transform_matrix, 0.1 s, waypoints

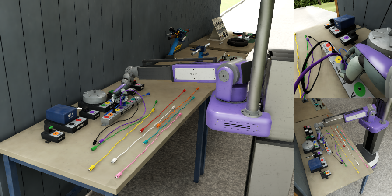R 695 -162 58, -42 53 -74, 87 48 -16, 0, tips 19 36 105, 19 58 103, 7 32 69, -7 29 64, -17 31 57. Base. Camera 37 1514 805, 26 -89 -37, -96 -29 1
matrix: -0.269 0.866 -0.422 0.695 0.705 0.476 0.527 -0.162 0.656 -0.156 -0.738 0.058; gripper: 0.000; thumb: 0.019 0.036 0.105; index: 0.019 0.058 0.103; middle: 0.007 0.032 0.069; ring: -0.007 0.029 0.064; little: -0.017 0.031 0.057
base: 0.000 0.000 0.000

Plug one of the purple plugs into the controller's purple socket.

matrix: -0.270 0.869 -0.416 0.693 0.706 0.472 0.528 -0.162 0.655 -0.151 -0.740 0.053; thumb: 0.020 0.057 0.089; index: 0.024 0.040 0.089; middle: 0.007 0.033 0.071; ring: -0.008 0.029 0.064; little: -0.016 0.031 0.057
base: 0.000 0.001 0.000
